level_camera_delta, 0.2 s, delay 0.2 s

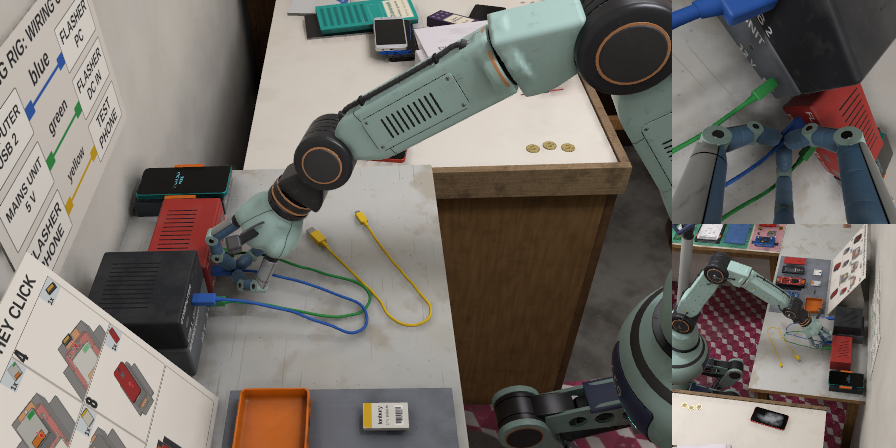R -183 704 683, -59 81 0, -35 -26 90, 8, tips 0 -13 133, 8 5 130, -11 7 132. Camera 1535, -3 67 74, 100 5 0

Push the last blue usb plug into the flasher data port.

R524474501500502500504t500500500i504502503m499500501
